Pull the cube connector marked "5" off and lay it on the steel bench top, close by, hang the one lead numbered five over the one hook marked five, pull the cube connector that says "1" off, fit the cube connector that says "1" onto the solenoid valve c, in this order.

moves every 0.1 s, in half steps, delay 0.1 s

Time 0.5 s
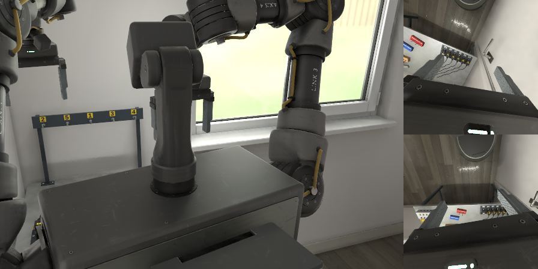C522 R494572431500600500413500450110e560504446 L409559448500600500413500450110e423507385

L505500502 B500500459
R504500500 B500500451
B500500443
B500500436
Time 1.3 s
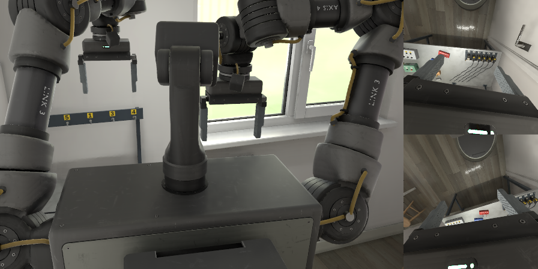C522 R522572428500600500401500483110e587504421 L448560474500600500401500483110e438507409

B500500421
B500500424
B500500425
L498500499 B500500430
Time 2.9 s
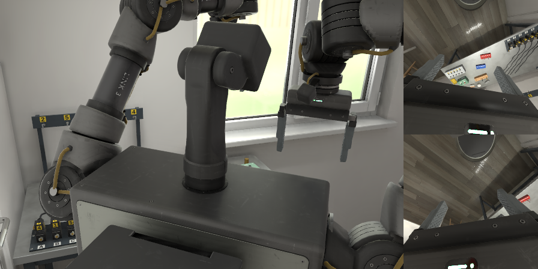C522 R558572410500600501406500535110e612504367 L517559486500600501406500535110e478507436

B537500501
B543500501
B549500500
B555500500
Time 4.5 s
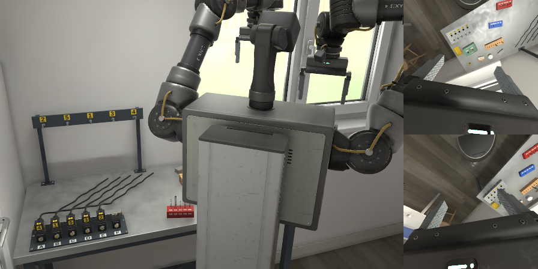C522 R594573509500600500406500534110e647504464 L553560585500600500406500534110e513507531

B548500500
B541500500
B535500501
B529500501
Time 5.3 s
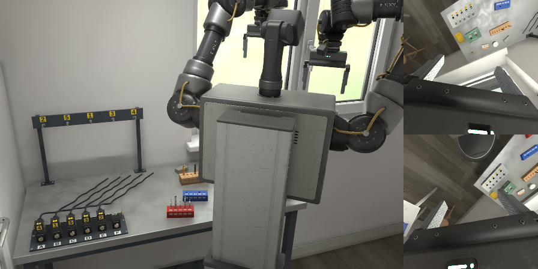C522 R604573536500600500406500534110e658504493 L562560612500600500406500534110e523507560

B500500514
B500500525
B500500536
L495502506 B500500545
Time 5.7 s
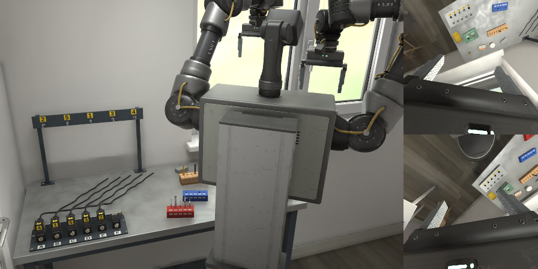C522 R601572538500600501404499529110e657504498 L555559611500600500404500529110e520507559

R497500503 B500500553
B500500560
B499500567
B499500572
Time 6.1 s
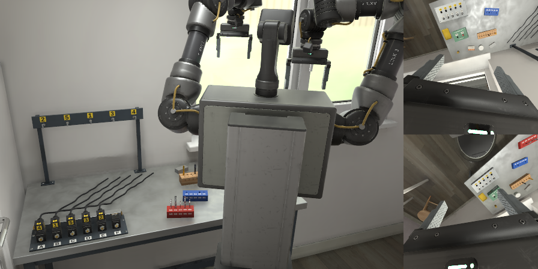C522 R590572547500600500401500513110e653504515 L532559611500600500401500512110e508507554

L498500499 B500500576
B501500578
B500500578
B500500577
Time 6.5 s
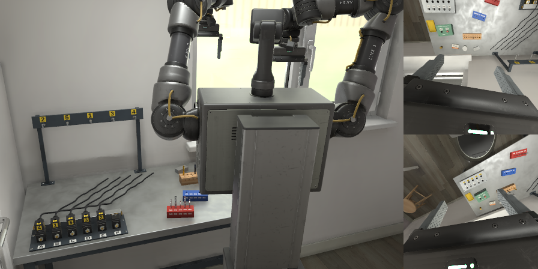C522 R573572555500600500401500489110e642504538 L502560604500600500401500489110e491507543

B500500577
B500500573
B500500568
B500500562
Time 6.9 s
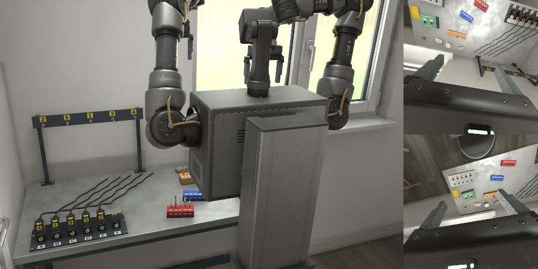C522 R555572559500600500406500467110e625504559 L475559590500600500406500467110e478507528

B500500555
B500500546
B500500537
B500500528
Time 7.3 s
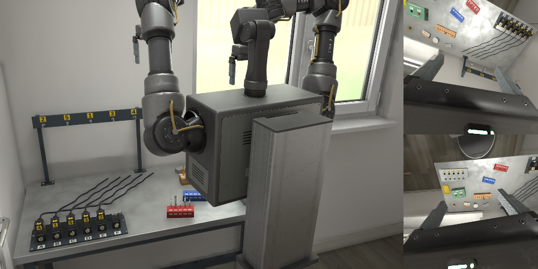C522 R542572559500600500412500452110e611504571 L458560577500600500412500452110e471507516

L504500502 B500500518
R504500500
hold
L504498502
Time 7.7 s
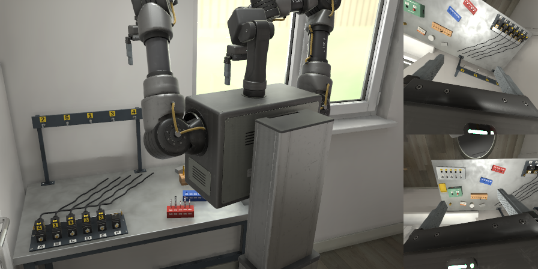C522 R539572558500600500415500448110e605504575 L454560573500600500415500448110e469507511

hold
hold
hold
hold
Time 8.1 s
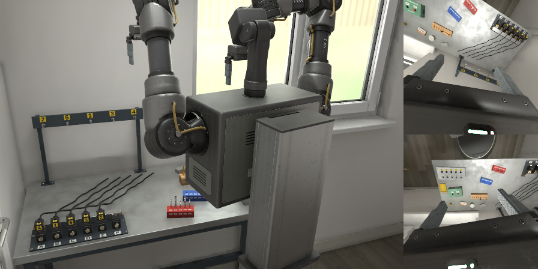C522 R540572559499600500415500448110e606504575 L454559573500600500415500448110e470507512

R500508500e500510500 L500508500e500510500
R502524501e500526500 L502524501e500526500
R500542500e500540500 L500542500e498540499
R500548500e500546500 L500548500e496546498
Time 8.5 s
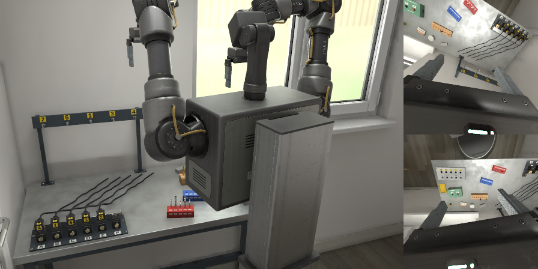C522 R540576559500600500415500448110e606506575 L454563573500600500415500448110e469509512

R498544499e501546498 L498544499e503546499
R500530500e501534498 L499532497e504534500
L501514498
R501502498
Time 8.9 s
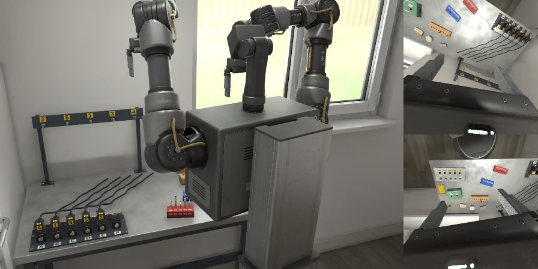C522 R539583559500600500415500448110e606515575 L454570573500600500415500448110e470517511

hold
hold
hold
L473536473498532499460e425488453
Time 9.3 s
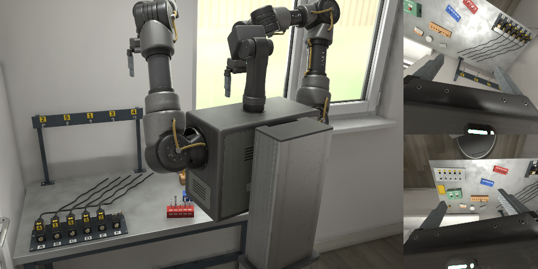C522 R539583558500600500415500448110e606515575 L454570573500600500415500448110e470518512

L451570448500566500460e366488416
L436586432503584499460e353500406
L433588429503586499460e382512421
L437588430501588498460e389526435
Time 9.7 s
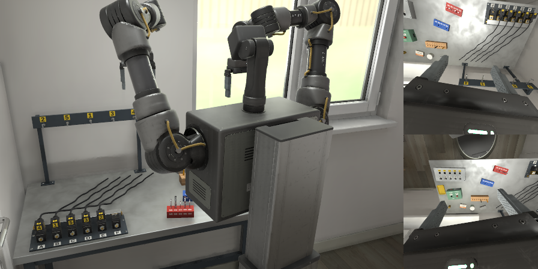C522 R539583558500600500415500448110e606515575 L445584563500600500401500489085e450517499

L442588435500588500461e394536442
L441588436500586500500e404542446
L438588433500584500500e408550450
L435590429500584500500e415554451
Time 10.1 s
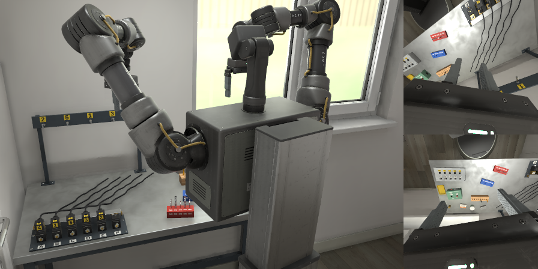C522 R540583559499600500414499448110e606515575 L433601550500600500412500547039e429523487

L435588429500586500500e419560451
L436588432500586500500e425564451
L438588433499586502500
L438588433499586502500e438568448
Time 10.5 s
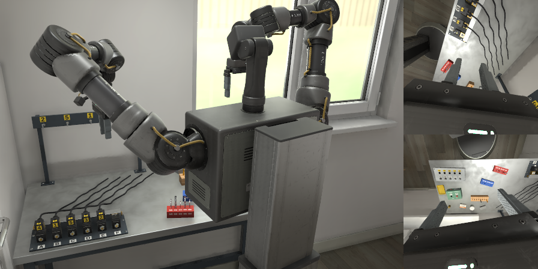C522 R539583558500600500415500448110e606515575 L420619536501600500453500588039e412535476

L438588433499586502500e440574447
L436588432500586500500e450572445
L436588432500586500500e457570444
L438588433500586500500e458582442
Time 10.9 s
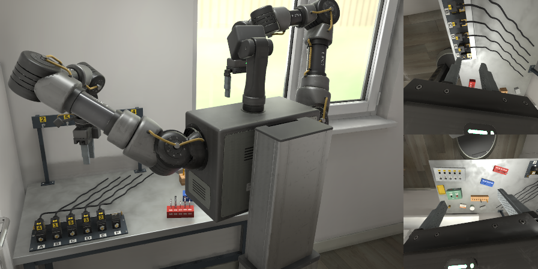C522 R539583558500600500415500448110e606515575 L407637523501600500511500599039e401549466

R502500501 L441588436499586502500
L447592441499586502500e468586449
L455598449500586500500e474584456
L468604464500584500500e477584472
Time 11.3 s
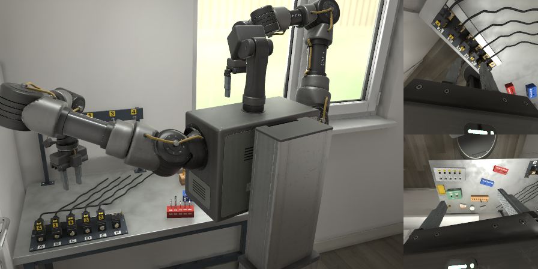C522 R540583559499600500415500448110e606515575 L396656511500600500565500576039e393565454

L482600481502576501500e483570488
L492580492502558501500e488558501
L498554499502540501500e493544506
L500526500499520502500e495526502
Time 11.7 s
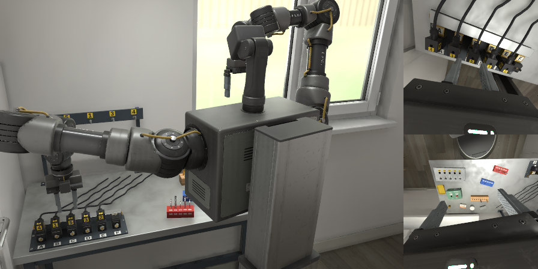C522 R539583559500600500415500448110e606515575 L392674507501600500592499538039e390580451

Le497512501
hold
L502500501
hold
L504512502503500499500
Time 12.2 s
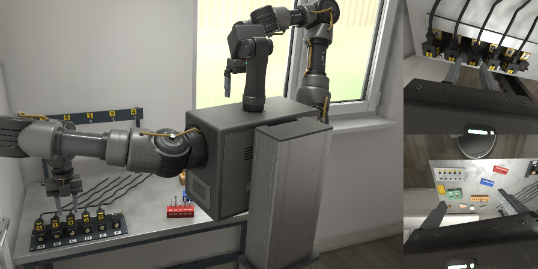C522 R539583559500600500415500448110e606515575 L392676507500600499594500533039e389583452

L507532503
L509548504
L505552504500502500500e495536511
L501538503e496534500
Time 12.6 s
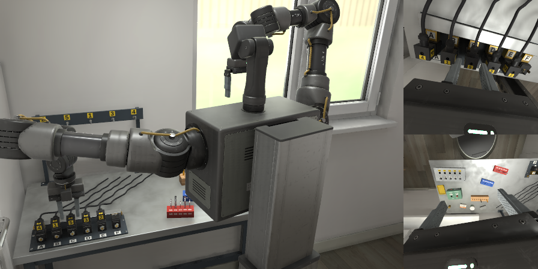C522 R540583558500600500415500448110e606515575 L393681507500600500594500533039e388586453

L500520500
hold
hold
L502498501502500501460
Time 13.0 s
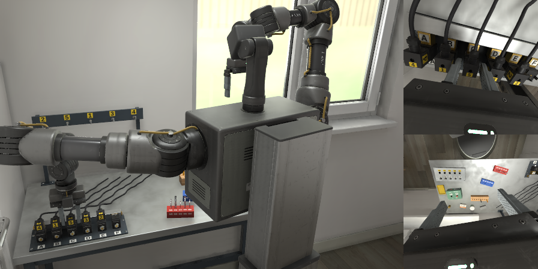C522 R539583559500600500415500448110e606515575 L393687507500600500595500532039e388590454

L500498500
hold
hold
hold
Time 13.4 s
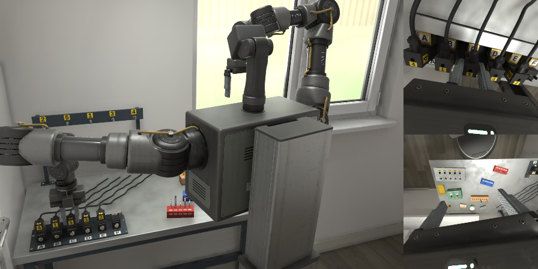C522 R539583559500600500415500448110e606515575 L393686507500600501595500532027e388590453

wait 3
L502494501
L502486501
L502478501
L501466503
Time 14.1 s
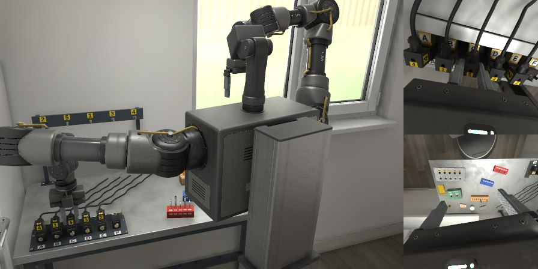C522 R539583559500600500415500448110e606515575 L393686507500600501595500532027e388590453

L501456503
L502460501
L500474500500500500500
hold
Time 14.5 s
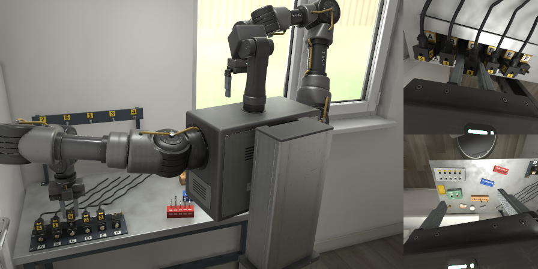C522 R540583558499600500415500448110e606515575 L394679508500600501595500532028e388588451

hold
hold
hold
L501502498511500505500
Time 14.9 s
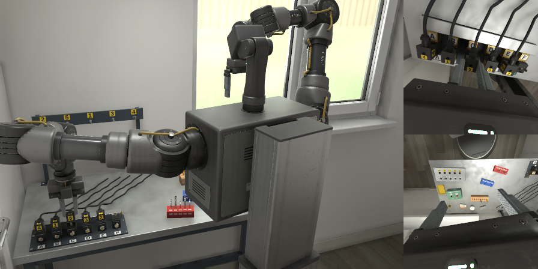C522 R539583559500600500415500448110e606515575 L393678508500600501595500532027e388587451

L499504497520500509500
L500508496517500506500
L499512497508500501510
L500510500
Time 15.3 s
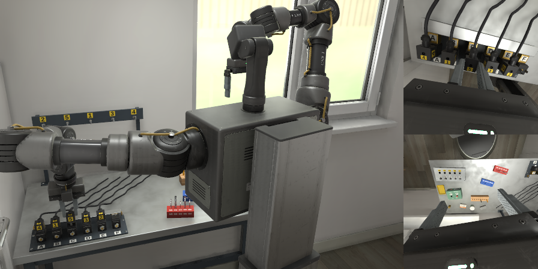C522 R539583558500600500415500448110e606515575 L393679507496599510595500532027e389590444

hold
hold
hold
hold
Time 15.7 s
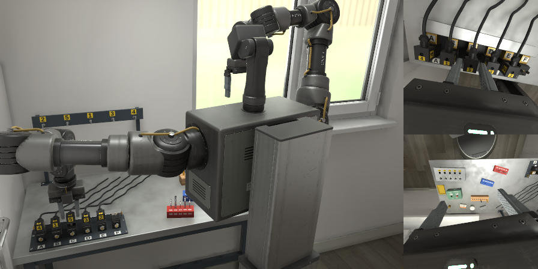C522 R539583559500600500415500448110e606515575 L393680508496599511595500532037e389590443

hold
hold
hold
hold
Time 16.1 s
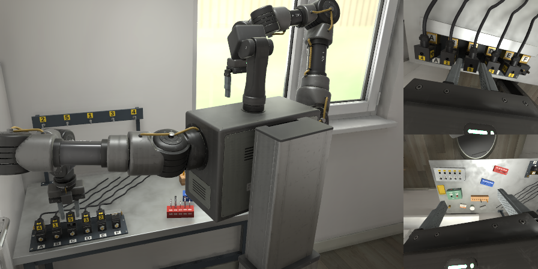C522 R540583558500600500415500448110e606515575 L393680507496599511595500532037e389590443

L501514498477500492500
L502526496460500487463e490480611
L501520503465500489500
hold
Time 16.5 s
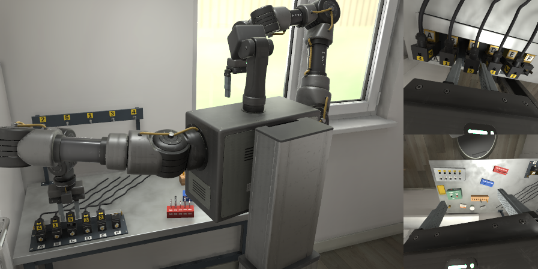C522 R539583558500600500415500448110e606515575 L393683507501600498595500532037e388589454

L501500498
hold
hold
hold
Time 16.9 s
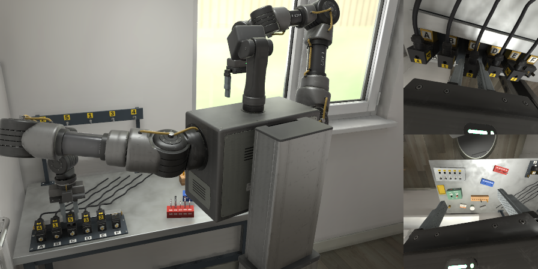C522 R539583558500600500415500448110e606515575 L393684507503600491595500532027e388588459

hold
hold
hold
hold
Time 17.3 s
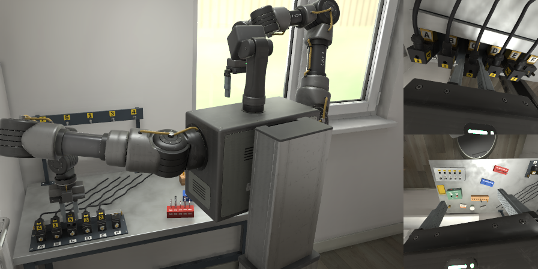C522 R539583559500600500415500448110e606515575 L393684507503600491595500532027e388588459

hold
L500492500
L499484502502500501500
L500472504511500505500
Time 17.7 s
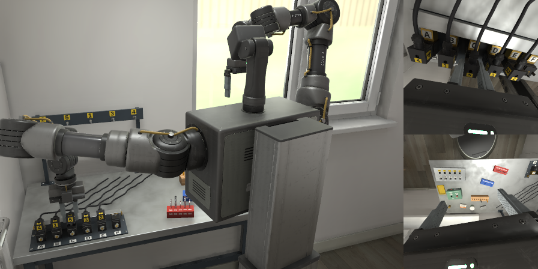C522 R539583559500600500415500448110e606515575 L393683507503600491595500532027e388587459

L500468504519500506500
L499476502
hold
hold
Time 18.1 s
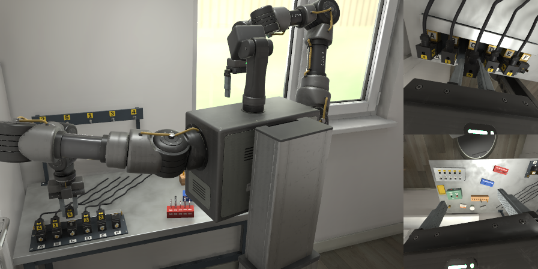C522 R540583558500600500415500448110e606515575 L393678507500600500595500532027e388587452

hold
hold
L501500498502500501500
L502500496
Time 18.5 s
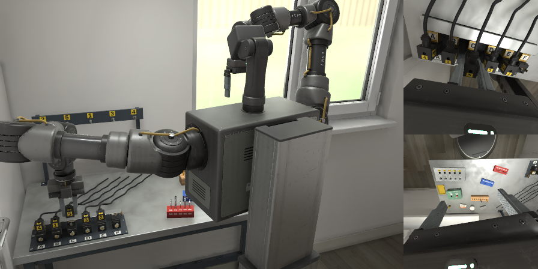C522 R539583559500600500415500448110e606515575 L393678508500600500595500532027e388587452

hold
hold
hold
L498450514519502506500
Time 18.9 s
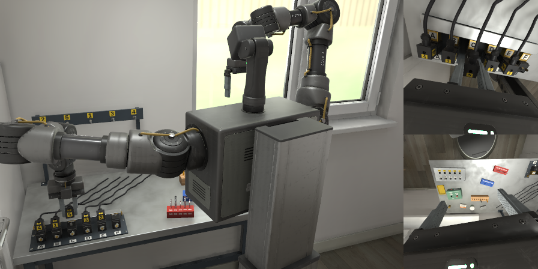C522 R539583558500600500415500448110e606515575 L393678507500600501595500532027e389587451

L497402527538504513500
L498370534546508514500
L502368536539512511500
L503366538530516507500
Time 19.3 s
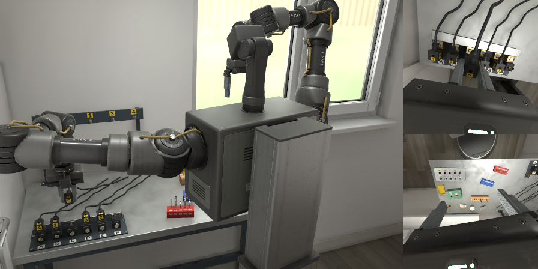C522 R539583559500600500415500448110e606515575 L393663512494598521595500530027e391586438

L505366544520518504500e508462488
L506366544516520503500e507448503
L508366545516522503500e511434509
L508378552514530502500e512432518
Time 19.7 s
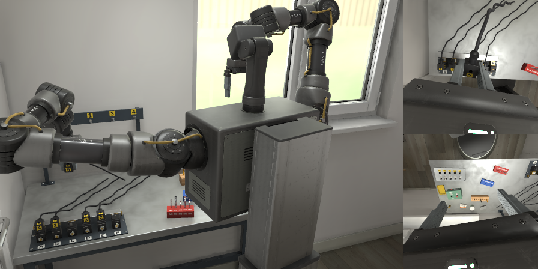C522 R539583559500600500414500448110e606515575 L393636520493592538598500518027e393580434

L505396562513540501500e510436533
L501432572508550501500
L497464580504556500500
L495490579500558500500
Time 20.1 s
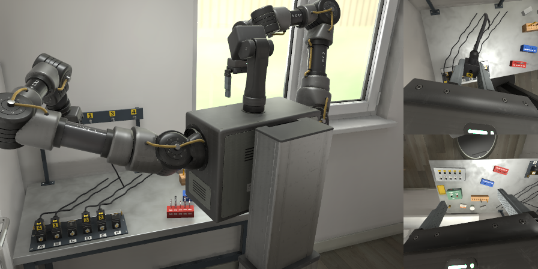C522 R540583558500600500415500448110e606515574 L395615531503589545600500492027e395567440

L493504574497558501500
L480532559494552504500
L463564543489542506500
L445600519484526511500
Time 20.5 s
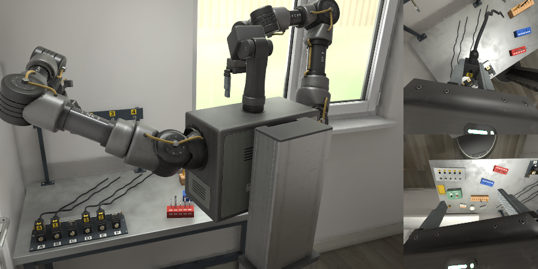C522 R539583559500600500415500448110e606515574 L392616546520590539589500454027e395561459

L434622501480514515500
L431632489479506517500
L431630487479506517500
L431628487479506517500e494558563
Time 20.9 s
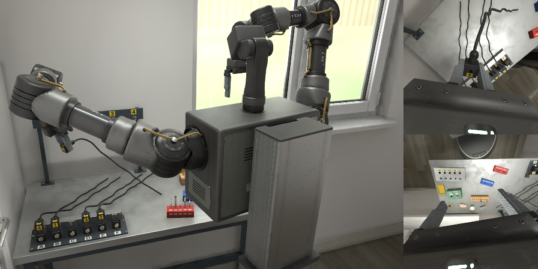C522 R539583559500600500415500448110e606515575 L380638548517596524582500442027e394565474

L431630489479504517500e497566566
L431632487478504519500e502574575
L433628488479504517500e508582576
L443622490483504514500e508586565
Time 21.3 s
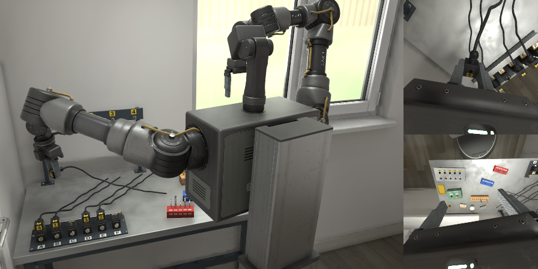C522 R539583559499600500415500448110e606515575 L367664546507599509579500439027e393578488

L458618492489502510500
L476606496495502506500
L487594499
L494572499
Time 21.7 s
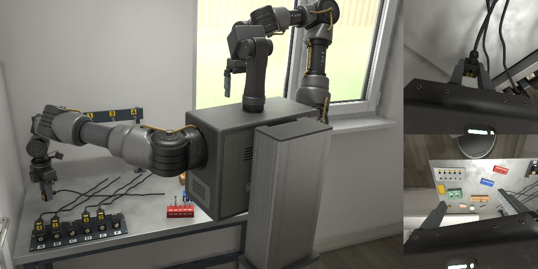C522 R539583559500600500415500448110e606515575 L358688544501600500578499437027e396595500

L496550498499498502513
L500524500
L502508501
hold
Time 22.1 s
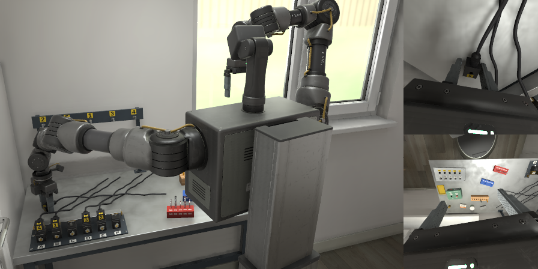C522 R539583559500600500415500448110e606515575 L357699544500600499578499437040e398603504

hold
hold
hold
L500460500502498501500
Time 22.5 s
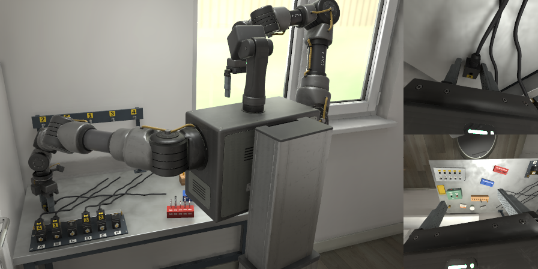C522 R539583559500600500415500448110e606515575 L357699544500600500578500438040e398603504

L504420500502492501500
L521402507500478500500
L547412512498460499500
L575442524498440499500
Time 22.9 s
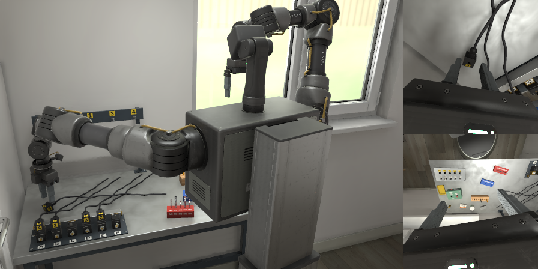C522 R539583558500600500415500448110e606515575 L360685545500600500584500446040e396594499

L596474530498426499500
L609494535498420499500
L609498535496418498500e508494517
L609500535496416498500e515484531
